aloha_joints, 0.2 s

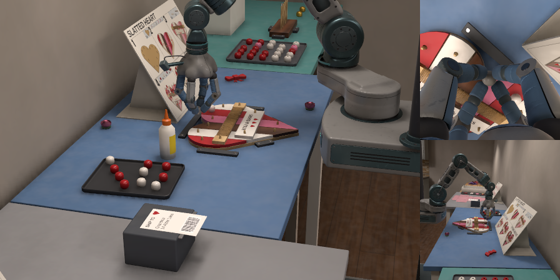R joints 51 -68 25 106 0 48 110, 534 -17 67, 1 0 -100, -6 -100 0, 16, tips 0 -19 156, 17 0 156, 0 16 156, -18 0 156. Torso joints 579. Base. Camera 2 1707 783, 25 -87 -41, -96 -27 -1
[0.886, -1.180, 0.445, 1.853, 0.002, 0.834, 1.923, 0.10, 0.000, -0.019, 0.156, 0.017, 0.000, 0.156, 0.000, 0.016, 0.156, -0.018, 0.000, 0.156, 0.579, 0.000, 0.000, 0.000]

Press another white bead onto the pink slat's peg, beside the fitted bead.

[0.964, -1.192, 0.383, 1.959, -0.005, 0.800, 1.941, 0.01, 0.000, -0.013, 0.153, 0.008, 0.000, 0.151, 0.000, 0.007, 0.151, -0.009, 0.000, 0.151, 0.579, 0.000, 0.000, 0.000]
